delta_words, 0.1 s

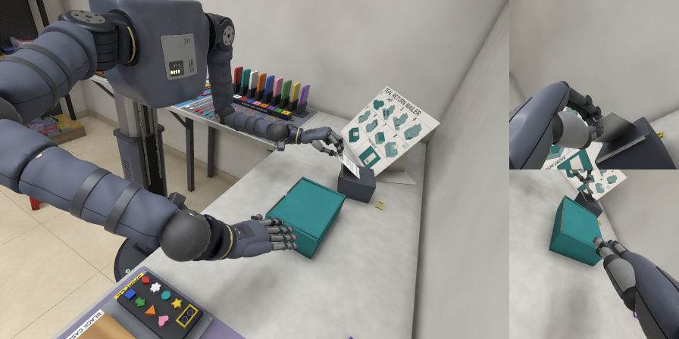R 46 469 362, 19 97 14, 79 -24 56, 28, tips 55 104 75, 27 143 97, 5 151 106, -18 142 101, -40 123 85. L 340 430 784, 81 53 -25, -51 85 16, 0, tips 15 -42 124, 24 -53 125, 6 -53 125, -10 -41 57, -21 -41 52. Base. Camera 1414, 7 56 83, 99 -12 0

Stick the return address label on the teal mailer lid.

R right 1 tipaway 0t499500500m500503495r500503496l500499501 L left 7 up 26 away 2t501492497i499504498m500505498r500500499l500500500 B500500500
